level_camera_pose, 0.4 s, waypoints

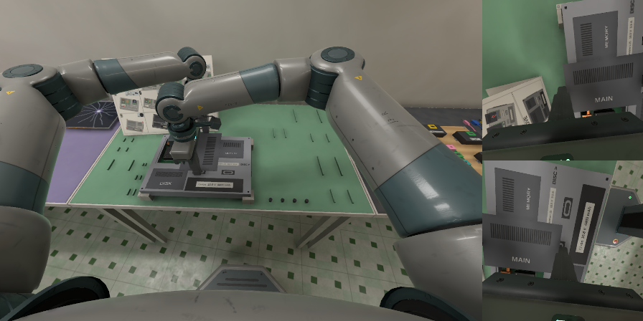R -148 485 337, 0 100 -1, -2 -1 -100, 0. L -144 484 542, 0 100 1, -2 1 -100, 0. Base. Camera 549, 0 78 62, 100 0 0
R463621334500600499498499400000 L464621386500600501498501400000 B500500500

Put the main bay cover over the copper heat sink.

R465616336500600500516500401000 L457616384500600500516499401000
